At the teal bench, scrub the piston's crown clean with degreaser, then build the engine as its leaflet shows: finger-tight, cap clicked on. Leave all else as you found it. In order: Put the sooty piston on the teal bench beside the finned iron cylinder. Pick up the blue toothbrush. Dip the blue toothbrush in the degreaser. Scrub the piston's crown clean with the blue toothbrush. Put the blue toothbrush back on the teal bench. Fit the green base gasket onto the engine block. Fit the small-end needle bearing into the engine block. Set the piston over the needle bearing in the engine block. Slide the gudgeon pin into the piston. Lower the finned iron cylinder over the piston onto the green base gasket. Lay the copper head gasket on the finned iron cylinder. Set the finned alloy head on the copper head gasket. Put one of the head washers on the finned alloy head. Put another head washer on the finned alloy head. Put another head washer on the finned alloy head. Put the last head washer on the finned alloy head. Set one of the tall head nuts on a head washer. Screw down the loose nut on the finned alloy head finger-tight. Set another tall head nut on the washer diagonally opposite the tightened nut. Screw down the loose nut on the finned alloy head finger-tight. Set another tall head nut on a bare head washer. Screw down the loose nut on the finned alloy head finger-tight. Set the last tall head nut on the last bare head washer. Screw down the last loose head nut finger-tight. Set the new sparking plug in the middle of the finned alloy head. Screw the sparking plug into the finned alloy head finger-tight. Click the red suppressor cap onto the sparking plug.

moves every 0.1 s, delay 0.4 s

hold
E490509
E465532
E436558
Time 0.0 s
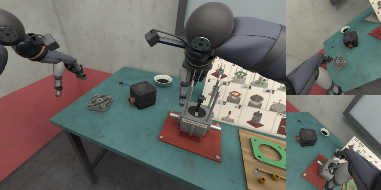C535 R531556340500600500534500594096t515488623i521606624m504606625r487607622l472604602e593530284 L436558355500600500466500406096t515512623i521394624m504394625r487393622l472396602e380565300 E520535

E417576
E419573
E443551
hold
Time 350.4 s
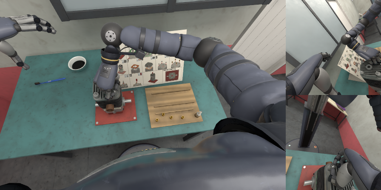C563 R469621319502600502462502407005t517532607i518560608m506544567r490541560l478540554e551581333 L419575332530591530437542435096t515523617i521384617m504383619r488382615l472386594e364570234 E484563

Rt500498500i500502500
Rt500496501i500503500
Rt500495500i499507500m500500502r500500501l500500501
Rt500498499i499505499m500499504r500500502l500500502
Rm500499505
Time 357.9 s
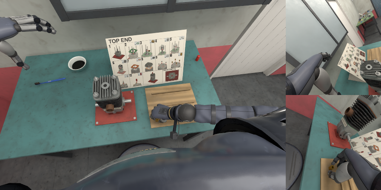C563 R518677306501600500408501540008t515530624i515563625m506543574r490540566l478539559e612597282 L419575332530591530437542435096t515523617i521384617m504383619r488382615l472386594e364570234 E484563

Rt500505499i500494498m500500498r500500498l501500499
Rt500505498i501495498m500500497r500500497l501500497
Rt500506498i501495498m500500497
Rm500500497r500500497l500500497
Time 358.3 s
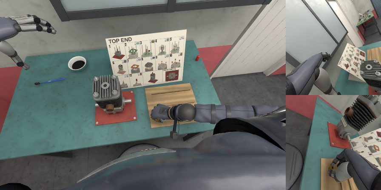C563 R518677306501600500408501540003t515533624i516558626m506543574r490540566l478539559e612596282 L419575332530591530437542435096t515523617i521384617m504383619r488382615l472386594e364570234 E484563

Rt501506499m500500497r500500497
Rm500500497l500501498
hold
R500498500m500500497r500501498l500501499
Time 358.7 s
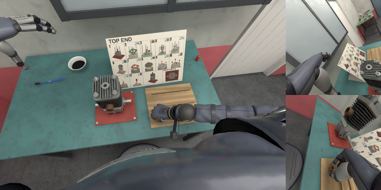C563 R518677306501600499408501540002t515533624i516557625m506544572r490540563l479539557e612596282 L419575332530591530437542435096t515523617i521384617m504383619r488382615l472386594e364570233 E484563

R500495500
R500491500
R499487501
R497481507500498500500
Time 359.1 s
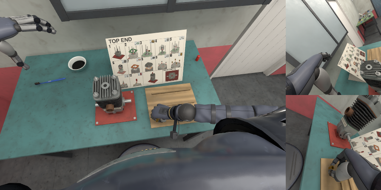C563 R518677306501600499408501540002t515534624i516558625m506544569r490540561l478540555e612596282 L419575332530591530437542435096t515523617i521384617m504383619r488382615l472386594e364570233 E484563

R494476514500496500500
R490470524500493500500
R486465531500491500500
R484461536500490500500
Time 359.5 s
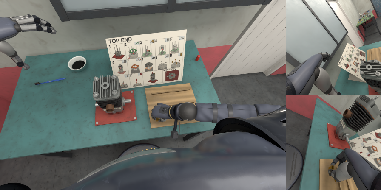C563 R518673306500600499408501540002t515534624i516558625m506544566r490541559l478540554e613595283 L419575332530591530437542435096t515523617i521384617m504383619r488382615l472386594e364570234 E484563

R483460537500489500500
R481460535500489500500
R478459531500489500500
R474458525499489500500
